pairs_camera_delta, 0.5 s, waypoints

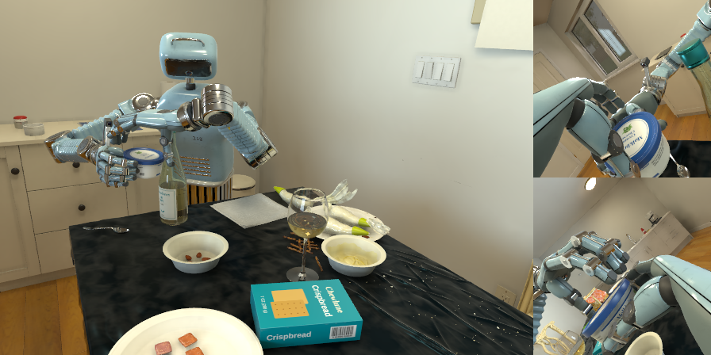R -316 -38 946, 99 10 2, 0 22 -98, 85, tips 15 43 129, 25 149 129, 6 140 127, -11 141 123, -28 144 107. L -295 -66 927, -29 85 44, 90 40 -19, 108, tips 16 -17 124, 25 -160 125, 6 -161 124, -11 -161 119, -28 -160 99. Camera 513, 4 -94 -33

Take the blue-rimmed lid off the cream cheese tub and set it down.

R: position x=+0 y=-1 z=+0 grip=-15 thumb thumb_x=+2 thumb_y=+16 thumb_z=+0 index index_x=-1 index_y=-15 index_z=+3 middle middle_x=+0 middle_y=-12 middle_z=+0 ring ring_x=+0 ring_y=+1 ring_z=+0 little little_x=+0 little_y=+0 little_z=+0 | L: position x=-5 y=+24 z=+9 rotation rx=+0.2 ry=+0.3 rz=+0.5 thumb thumb_x=+0 thumb_y=+0 thumb_z=+0 index index_x=+0 index_y=+0 index_z=+0 middle middle_x=+0 middle_y=+0 middle_z=+0 ring ring_x=+0 ring_y=+0 ring_z=+0 little little_x=+0 little_y=+0 little_z=+0
